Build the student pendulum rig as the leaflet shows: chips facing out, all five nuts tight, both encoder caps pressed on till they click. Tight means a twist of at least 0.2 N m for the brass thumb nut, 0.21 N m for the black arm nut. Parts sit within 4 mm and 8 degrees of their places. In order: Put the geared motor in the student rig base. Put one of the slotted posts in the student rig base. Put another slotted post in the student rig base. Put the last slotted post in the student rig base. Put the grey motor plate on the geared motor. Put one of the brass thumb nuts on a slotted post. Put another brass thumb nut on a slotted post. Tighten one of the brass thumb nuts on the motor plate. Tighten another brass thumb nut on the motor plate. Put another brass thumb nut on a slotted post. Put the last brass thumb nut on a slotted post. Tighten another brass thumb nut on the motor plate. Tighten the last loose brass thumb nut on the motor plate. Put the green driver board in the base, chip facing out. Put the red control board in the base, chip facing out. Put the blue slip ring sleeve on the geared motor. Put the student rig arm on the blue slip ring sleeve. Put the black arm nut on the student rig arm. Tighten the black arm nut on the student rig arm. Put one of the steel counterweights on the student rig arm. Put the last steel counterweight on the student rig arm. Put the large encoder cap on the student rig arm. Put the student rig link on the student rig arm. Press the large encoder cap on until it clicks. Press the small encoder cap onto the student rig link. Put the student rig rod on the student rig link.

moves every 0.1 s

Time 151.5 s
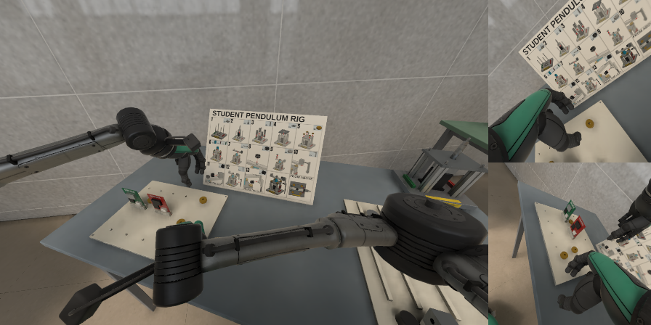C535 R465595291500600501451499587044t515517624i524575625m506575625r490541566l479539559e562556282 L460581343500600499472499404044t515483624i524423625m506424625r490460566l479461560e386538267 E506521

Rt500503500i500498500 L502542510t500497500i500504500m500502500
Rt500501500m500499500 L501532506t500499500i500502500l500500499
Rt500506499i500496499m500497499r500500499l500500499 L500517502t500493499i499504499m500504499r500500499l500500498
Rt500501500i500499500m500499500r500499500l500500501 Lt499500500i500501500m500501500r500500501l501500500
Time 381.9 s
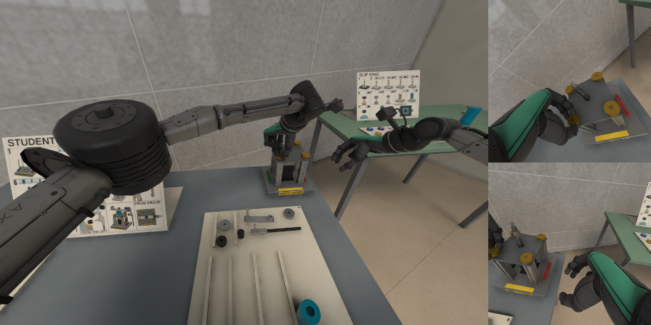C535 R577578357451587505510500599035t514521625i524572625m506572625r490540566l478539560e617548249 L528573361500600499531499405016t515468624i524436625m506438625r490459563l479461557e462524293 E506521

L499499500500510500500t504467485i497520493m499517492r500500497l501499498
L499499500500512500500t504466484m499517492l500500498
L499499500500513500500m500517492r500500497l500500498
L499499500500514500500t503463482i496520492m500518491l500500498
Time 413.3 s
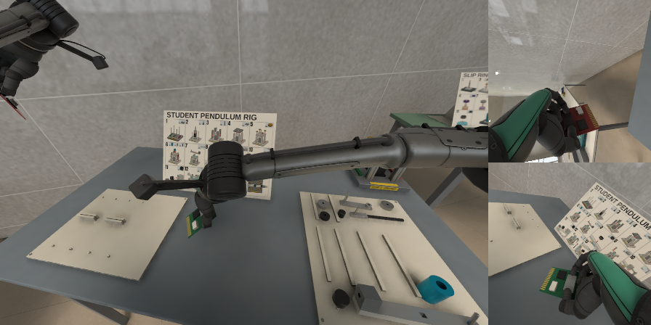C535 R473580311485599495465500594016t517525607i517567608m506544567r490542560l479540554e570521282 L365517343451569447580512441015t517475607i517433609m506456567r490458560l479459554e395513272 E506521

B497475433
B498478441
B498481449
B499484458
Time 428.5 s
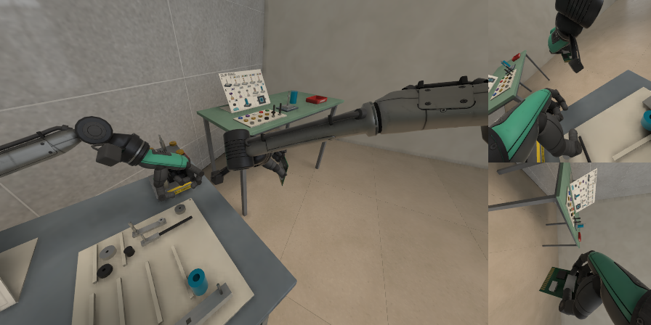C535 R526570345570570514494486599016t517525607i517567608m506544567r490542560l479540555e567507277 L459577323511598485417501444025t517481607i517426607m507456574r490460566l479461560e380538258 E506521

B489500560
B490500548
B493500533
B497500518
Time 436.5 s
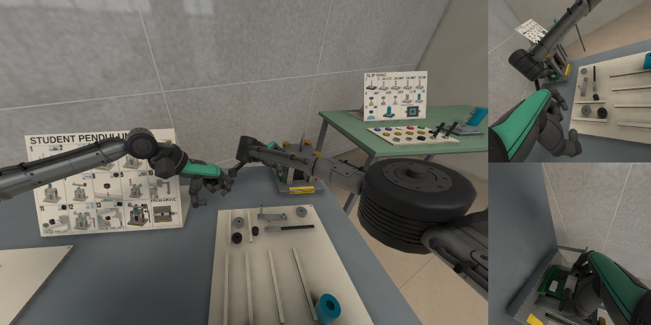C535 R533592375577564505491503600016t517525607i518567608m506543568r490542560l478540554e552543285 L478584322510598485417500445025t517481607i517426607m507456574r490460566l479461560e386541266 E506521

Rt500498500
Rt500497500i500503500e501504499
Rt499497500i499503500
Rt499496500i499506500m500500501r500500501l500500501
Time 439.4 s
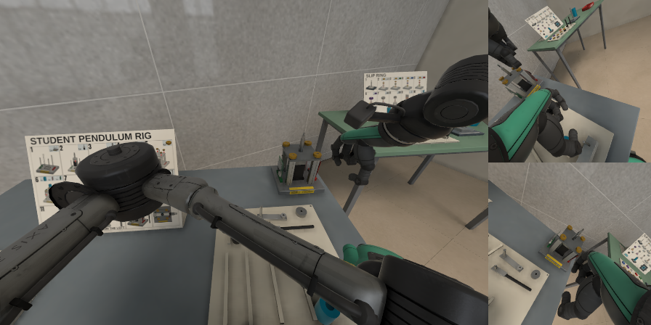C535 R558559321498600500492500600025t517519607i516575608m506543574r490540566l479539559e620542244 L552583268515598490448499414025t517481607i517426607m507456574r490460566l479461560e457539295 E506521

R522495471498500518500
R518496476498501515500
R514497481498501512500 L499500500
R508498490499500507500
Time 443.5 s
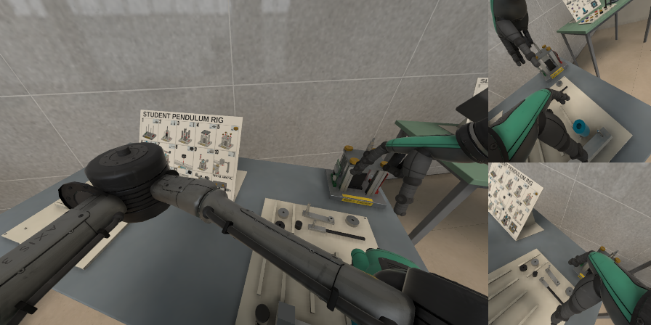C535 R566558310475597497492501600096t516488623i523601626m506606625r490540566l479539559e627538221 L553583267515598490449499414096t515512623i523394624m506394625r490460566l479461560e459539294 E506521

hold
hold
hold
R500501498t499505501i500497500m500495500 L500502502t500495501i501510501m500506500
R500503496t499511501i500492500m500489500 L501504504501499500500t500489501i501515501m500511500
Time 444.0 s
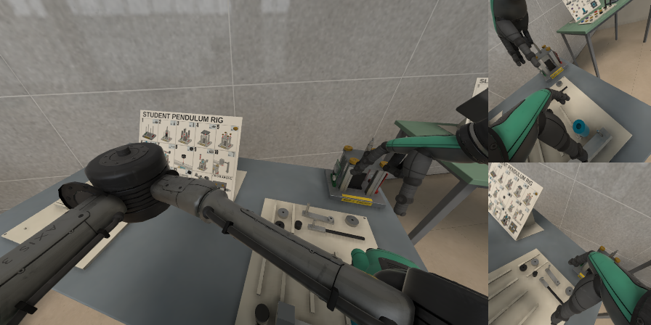C535 R566558310475597498492500600096t515489623i523600626m506605625r490540566l479539559e627538220 L553584267515598490449499414096t515511623i523397625m506395625r490460566l479461560e459539295 E506521

Rt500511501i500493499m500488500 L501508504t500487501i500514501m500512500
R500501499500500501500t500513500i500495498m500488500 L500511501t500487500i500512500m500512500
Rt500512500i500494499m500488500 L500508500t500488500i500512500m500512500
Rt500512500i500489500m500488500 Lt500489500i500505500m500512500
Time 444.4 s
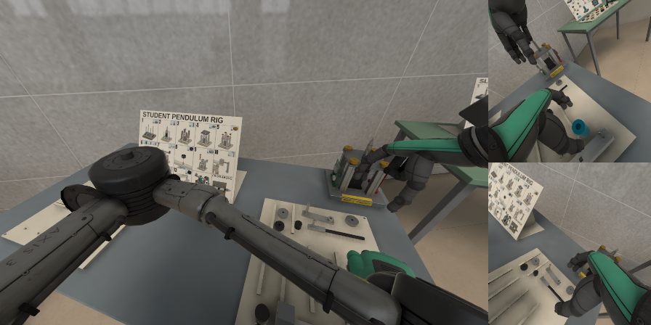C535 R566559309474597498492500600069t515505624i523590625m506589625r490540566l479539559e628538219 L553587268515598491449500414065t515494624i524416625m506412625r490460566l479461560e459541294 E506521

Rt500511500i500488500m500488500 Lt500494500i500504500m500505500
Rt500502500i500499500m500499500 Lt500496500m500504500
Rt500507500i500499500m500498500r500500498l500500499 Lt500497500i500504500m500501500l500500499
Rt500502500i500496500m500498500r499500500l500500501 Lt500499500i500501500m500502500l501500500
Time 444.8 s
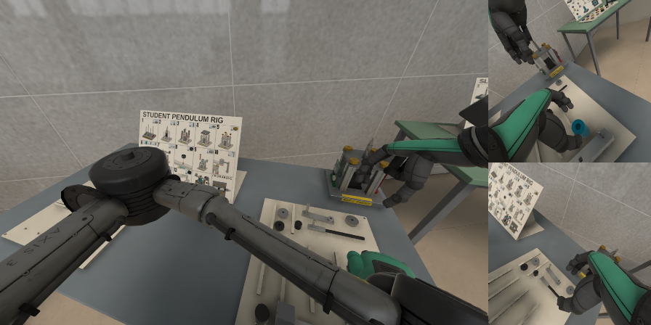C535 R566559309474597498492500600053t515514624i523583626m506581625r490540565l479539559e628538219 L553587268515598491449500414053t515487624i524420625m506419625r490460566l478461560e459541294 E506521

Rt500501500i500497500m500497500l500500501 Lt500498500i500501500m500502500
Rt500500499r500500501 L499501500t500501500i500499500m500501500
Rt500501500i500499500m500499500 L499510499t500501500
Rt500506499i500497499m500497499r500500499l500500499 L498520498499501501500t500501500
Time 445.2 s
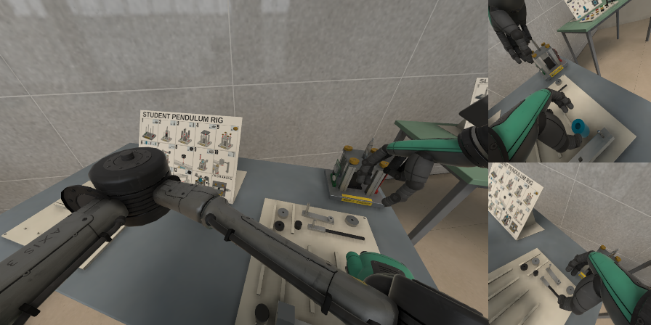C535 R566559309474597498492500600047t515516624i523579625m506578625r490540566l479539560e628538219 L553589268515598491449500414051t515487624i524420625m506420625r490460566l479461560e459542294 E506521

Rt500501500i500499500m500499500r500500501l501500500 L498523499
Rt500499500i500499500l501500500 L499522500
Rr500500501 L500519500e500506499
L500517499e501505499
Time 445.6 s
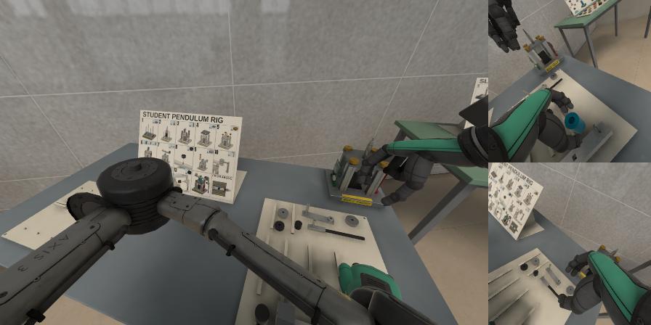C535 R566559309474597498492500600045t515517624i523577625m506577625r490540566l479539560e628538219 L553598268514598490448499414052t515487624i524420625m506420625r490460566l479461560e458546294 E506521

L499511499e500503500
hold
hold
Lt500498500i500502500m500502500
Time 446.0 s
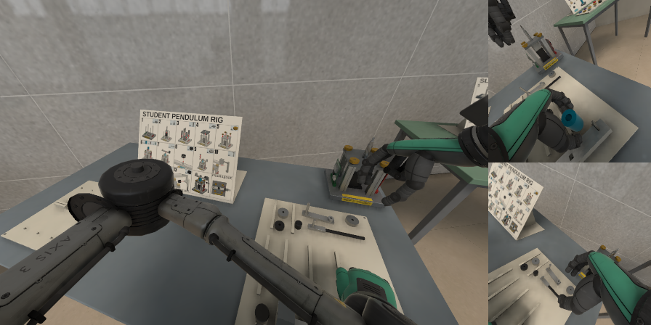C535 R566558309474597498492500600045t515517624i523577625m506577625r490540566l479539560e628537219 L552601267514598490448499414052t515487624i524420625m506420625r490460566l479461560e458546294 E506521

Lt500495500i500505500m500505500
Lt500495500i500505500m500505500
Lt500495500i500505500m500505500
Lt500496500i500505500m500505500
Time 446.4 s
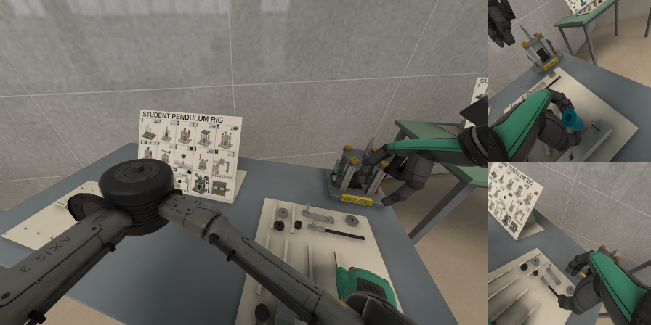C535 R566558309474597498492500600045t515517624i523577625m506577625r490540566l479539560e628538219 L552601267514598490448499414042t515482624i524425625m506425625r490460566l479461560e458546294 E506521

Lt500496500i500505500m500505500
Lt500496500i500505500m500505500
Lt500496500i500505500m500505500
Lt500496500i500505500m500505500
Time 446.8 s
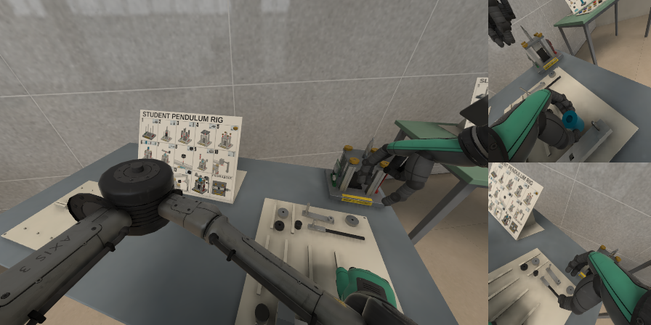C535 R566558309474597498492500600045t515517624i523577625m506577625r490540566l479539560e628538219 L552601267514598490449499414031t515477624i524431626m506431625r490460566l479461560e458546294 E506521

Lt500495500i500506500m500505500
Lt500497499i500502499m500502499
L500500500t501490498i499504499m500504498r500499498l500500498
Lt501483496i499506498m500507497r500500497l500500497
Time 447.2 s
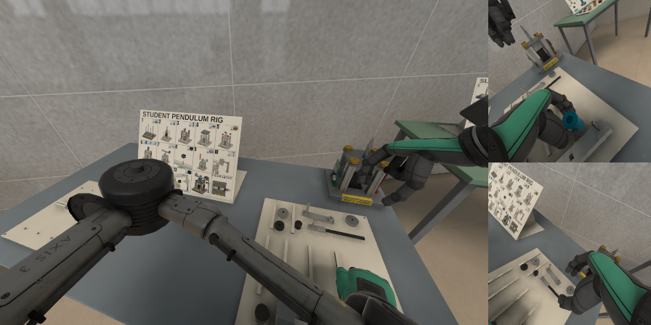C535 R566558309474597498492500600045t515517624i523577625m506577625r490540566l479539560e628538219 L552601267514598490449499414028t515476624i524433625m506433625r490460565l479461559e458546294 E506521

Lt501482495i499508498
Lt501482495i499509497m500509497r500500497l501500497
L500499500i498510498r500500497
Lt502483496r500500497l501499498
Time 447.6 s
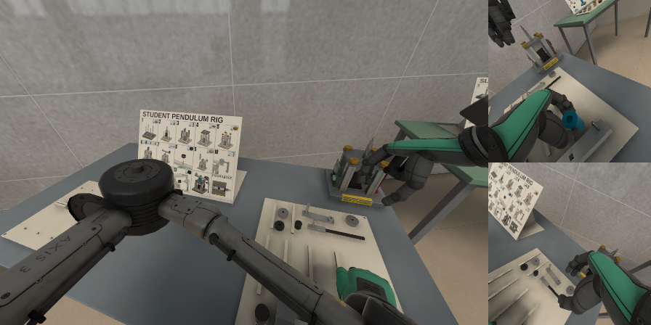C535 R566558309474597498492500600045t515517624i523577625m506577625r490540566l479539560e628538219 L552601267514598490448499414026t515475624i524433626m507433625r491460561l480461555e458546294 E506521

Lm499509497r500500497l500500498
L500499500
L500495500i499510497r499499497l500500498
L500490500
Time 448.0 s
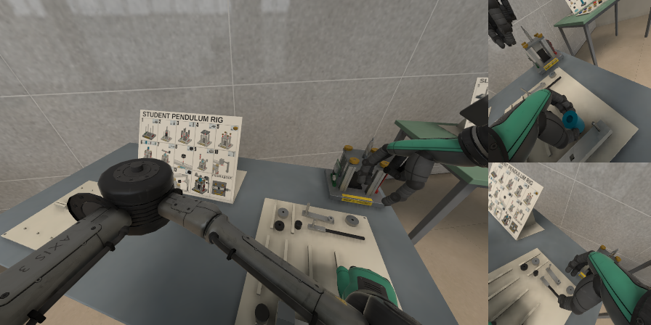C535 R566558309474597498492500600045t515517624i523577625m506577625r490540566l479539560e628538219 L552600268514598490449499414026t515475624i524434626m506434625r490460558l479461553e458546294 E506521

L500485500
L500481499m500507497r500499499l500499499
L500479499
L500480500
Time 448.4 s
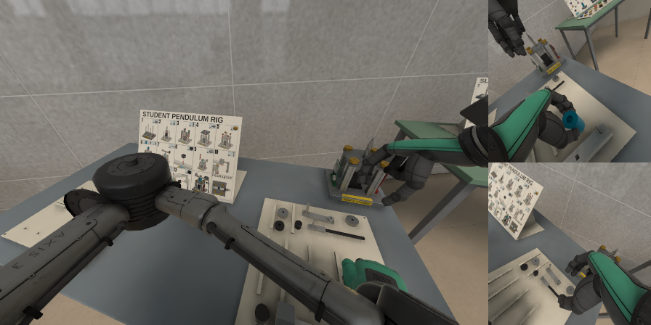C535 R566558309474597498492500600045t515517624i523577625m506577625r490540566l479539560e628538219 L553592268514598490449499414026t515475624i524434626m506435625r490459557l479460552e458544294 E506521

L500487500t503482495r500498499l500499499
L499494500
hold
hold
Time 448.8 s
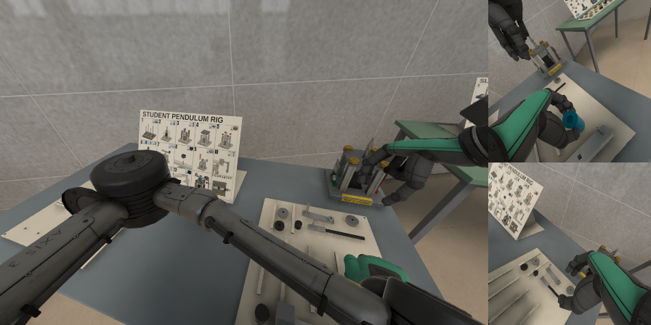C535 R566558309474597498492500600045t515517624i523577625m506577625r490540566l479539560e628538219 L552590268514598490449499414026t515475624i524434626m506435625r490457556l478459551e458542294 E506521

R497500497501496500500 L498488501e498492501
R494501494502491501500 L495475502e495486501
R491502492502487502500 L493462503500499500500e493483502
R489504491502484503500 L491455504e493482501
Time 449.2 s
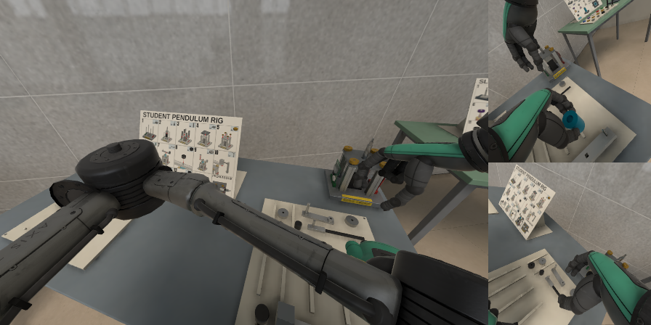C535 R563560307473596496478498598045t515517624i523577625m506577625r490540566l479539560e628537217 L550578269515598490449499414026t515475624i524434626m506435625r490457556l478459551e456538295 E506521

R488505490502482503500 L489451506500499500500e491481501
R488504490502481503500 L487450507e489480501
R488504489502481503500 L481453509499499500500e483482501
R488504489502481504500 L475457513499498499500e472478500
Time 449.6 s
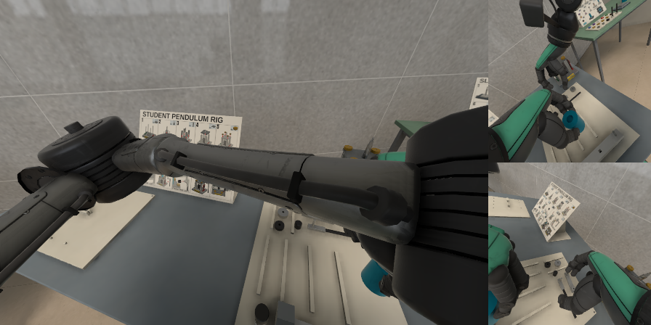C535 R558561302471595491452493588045t515517624i523577625m506577625r490540566l479539560e628537216 L543558272515598490451499413026t515475624i524434626m506435625r490457556l478459551e451530295 E506521

R488503490502482504500 L467464518500498499500e460477498
R488504490502482503500 L460474521500497499500e454487496
R487504490502481503500 L456484523499497499500e451502495
R487504490502481503500 L454492524499497500500e450508492
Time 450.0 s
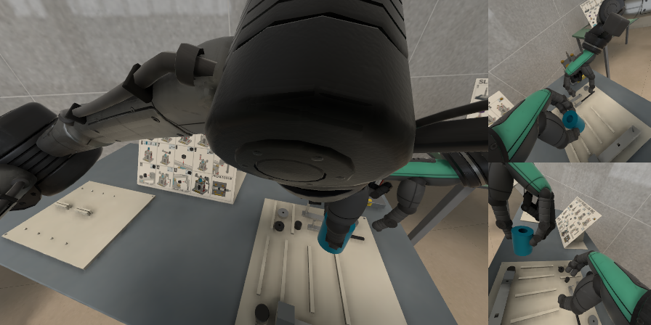C535 R553563298470594486431488571045t515517624i523577625m506577625r490540566l479539560e628538218 L527548282518598490454499411026t515475624i524434626m506435625r490457556l478459551e432525294 E506521

R488505490502481503500 L453498525500496500500
R489504489502481503500 L453500525500496499500
R488503489502481503500 L452501524499496499500
R488503489502482503500 L452500524499496500500
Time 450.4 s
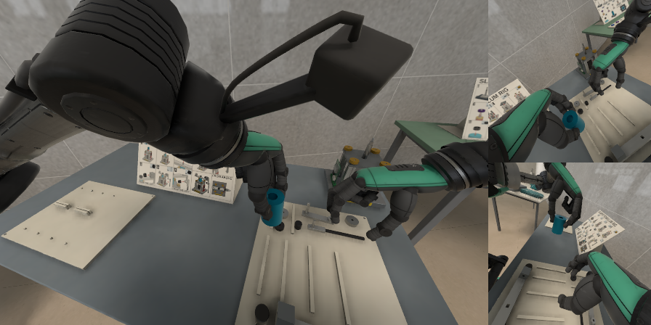C535 R548565293471594481414483549045t515517624i523577625m506577625r490540566l479539560e627542222 L507548292520598490459499409026t515475624i524434626m506435625r490457556l478459551e410531287 E506521

R487504490502482503500 L453500525500497500500
R488504490502481503500 L453500525500497500500
R488504490502481503500 L453499524499496500500
R488504489502481503500 L453499524499496499500
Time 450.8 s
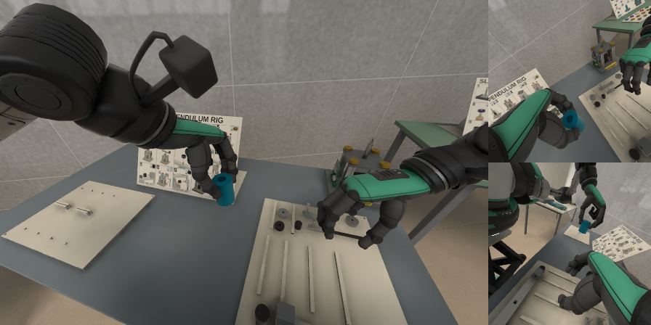C535 R543567288473593476405478523045t515517624i523577625m506577625r490540566l479539560e625546229 L487548302521597491464499407026t515475624i524434626m506435625r490457556l478459551e392536274 E506521

R488504489502481503500 L453500524500497499500i498511496m500506498
R488504490503482503500 L453501525500496499500
R487504490502482503500 L453503525500496499500
R487504489502481503500e491508519 L454506524500496500500
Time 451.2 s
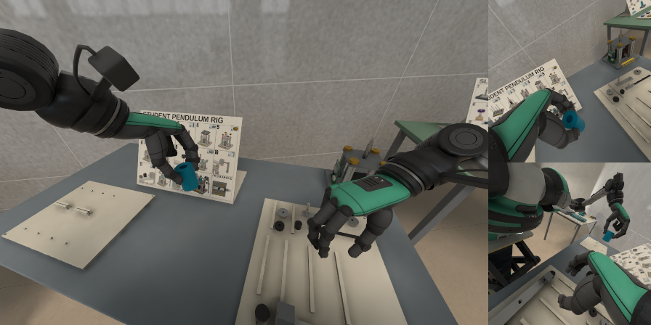C535 R537569284476593472404474496045t515517624i523577625m506577625r490540566l479539560e622551237 L467550313523597492469499405026t515475624i524434625m506435625r490457556l478459551e380538258 E506521

R488504489502481503500 L457512522500497500500
R488504490502482503500 L462518519500497499500
R488504490502482503500 L470522514
R488504489503481502500 L480521510500498500500
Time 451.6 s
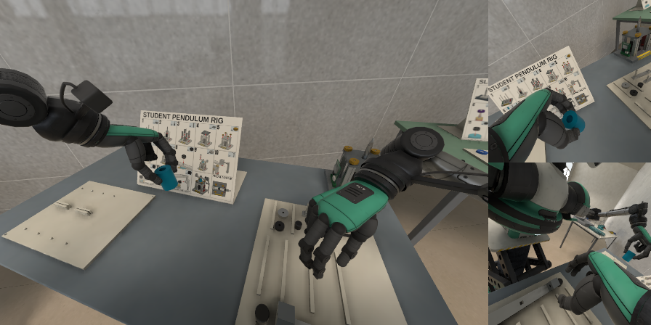C535 R532571279480593470410470469045t515517624i523577625m506577625r490540566l479539560e617555245 L452558320525597492472499404026t515475624i524434625m506435625r490457556l478459551e375537245 E506521

R488504489503481502500 L490513505
R488504490502481503500
R488504490502482503500
R487504489502482503500
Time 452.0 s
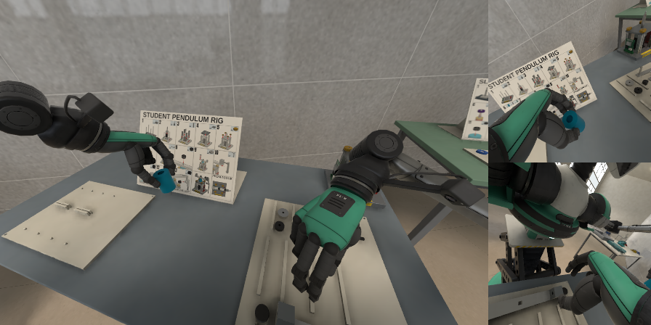C535 R527573275485594468423469445045t515517624i523577625m506577625r490540566l479539560e611560253 L451560321524597492473499404026t515475624i524434625m506435625r490457556l478459551e374537243 E506521

R487504489502481503500e484505519
R487504489502481503500 L500499500
R488504490502482502500
R488503490503482502500
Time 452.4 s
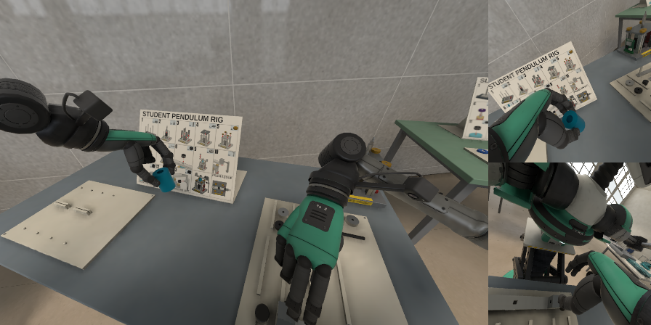C535 R522575270490594468442468425045t515517624i523577625m506577625r490540566l479539560e603562260 L451560321524597492473499404026t515475624i524434625m506435625r490457556l478459551e374537243 E506521

R488504489503481503500
R487504488502481503500
R487504489502482503500
R487504489502482503500e481495515
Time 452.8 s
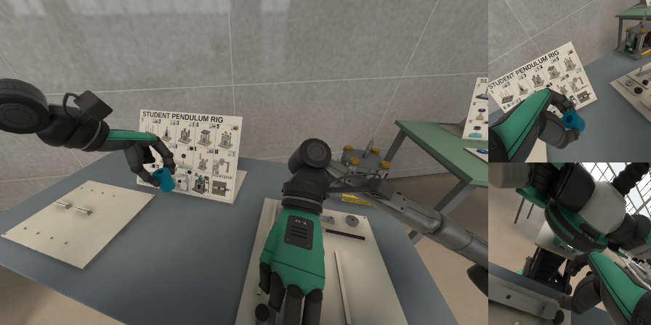C535 R517577265495595469466469411045t515517624i523577625m506577625r490540566l479539560e594564267 L451560321524597492473499404026t515475624i524434625m506435625r490457556l478459551e374537243 E506521

R488504489502481503500e483489516
R488503489502481503500e483487516
R488504489502482503500e482487515
R488504490502483502500e483485514
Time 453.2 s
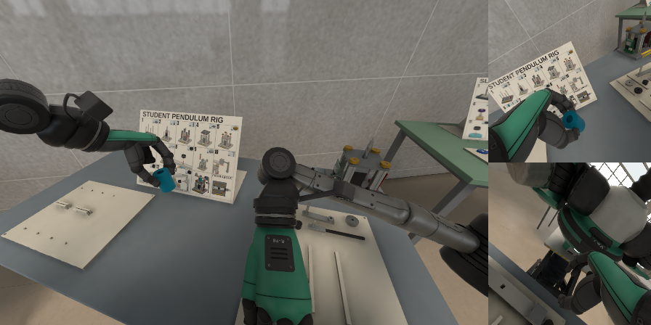C535 R511579261500596471493471404045t515517624i523577625m506577625r490540566l479539560e586559274 L451560321524597492473499404026t515475624i524434625m506435625r490457556l478459551e374537243 E506521

R490503492502486502500e485486511
R493502493501489502500e488492508
R497501496501494501500
R499500498
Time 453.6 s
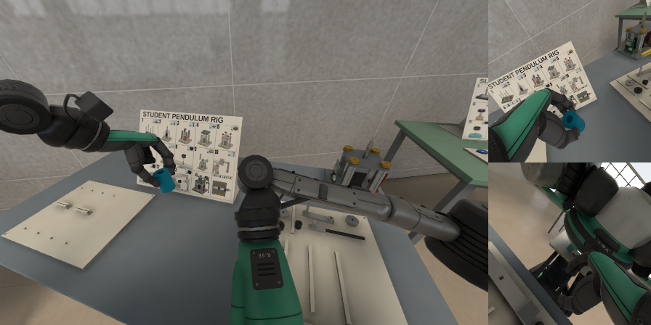C535 R509580259502596473506473404045t515517624i523577625m506577625r490540566l479539560e581555277 L451560321524597492473499404026t515475624i524434625m506435625r490457556l478459551e374537243 E506521

hold
hold
B500500499
B502500491
B506500476
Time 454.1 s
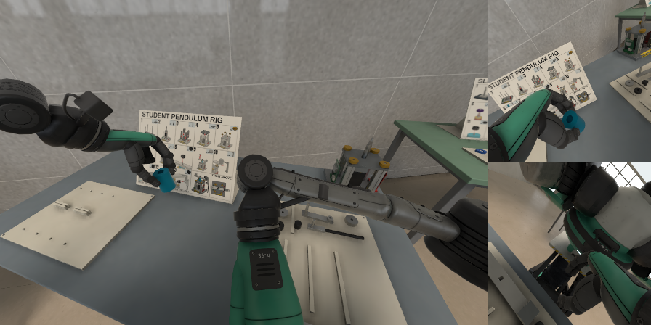C535 R509579259502596473506473404045t515517624i523577625m506577625r490540566l479539560e581555278 L451560321524597492473499404026t515475624i524434625m506435625r490457556l478459551e374537243 E506521

B510499459
B513499445
B516499436
B517499433
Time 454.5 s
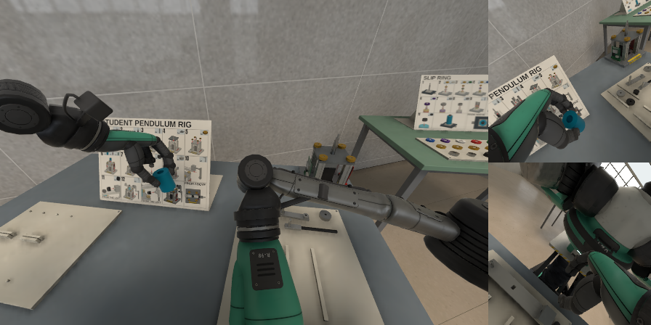C535 R509579259502596473506473404045t515517624i523577625m506577625r490540566l479539560e581555277 L451560321524597492473499404026t515475624i524434625m506435625r490457556l478459551e374537243 E506521

R500500500 B516498435
B513498443
B510499455
B507500471
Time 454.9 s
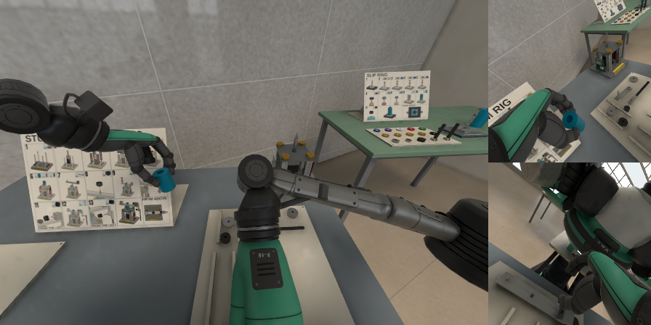C535 R509579259501596473506473404045t515517624i523577625m506577625r490540566l479539560e581555277 L451560321524597492473499404026t515475624i524434625m506435625r490457556l478459551e374537243 E506521

hold
hold
hold
hold
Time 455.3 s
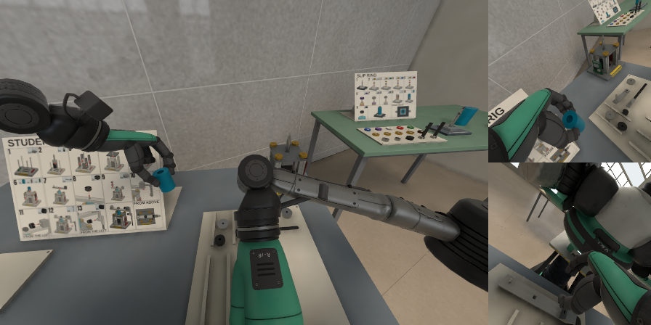C535 R509579259502596473506473404045t515517624i523577625m506577625r490540566l479539560e581555277 L451560321524597492473499404026t515475624i524434625m506435625r490457556l478459551e374537243 E506521

hold
hold
hold
hold
hold
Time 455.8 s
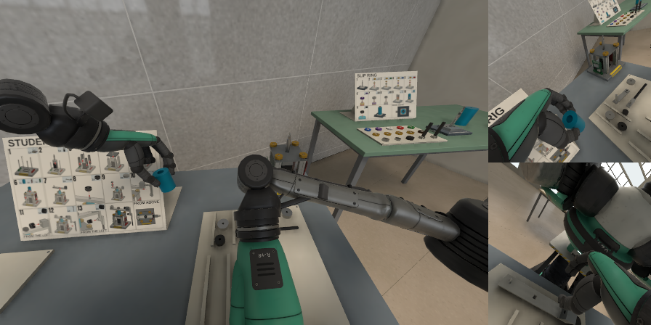C535 R509579259502596473506473404045t515517624i523577625m506577625r490540566l479539560e581555277 L451560321524597492473499404026t515475624i524434625m506435625r490457556l478459551e374537243 E506521

hold
R500508499e502497500 L501497499
R500517499e504495500 L502495497501500499500
R500524498e504500498
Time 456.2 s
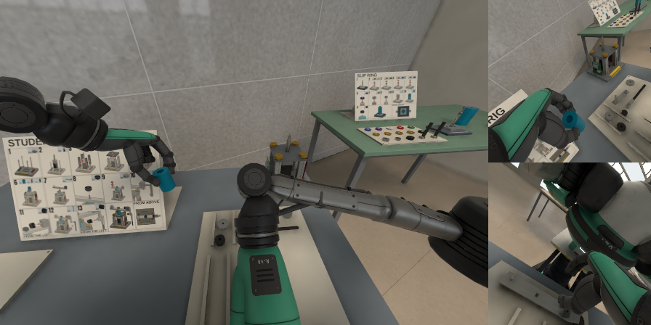C535 R509584259502596473506473404045t515517624i523577625m506577625r490540566l479539560e582554277 L451559320525597493473500404026t515475624i524434625m506435625r490457556l478459551e374536243 E506521

R500527498e502508497
R500525499e501510496 L500499500
R501520500e501509497
R500511500
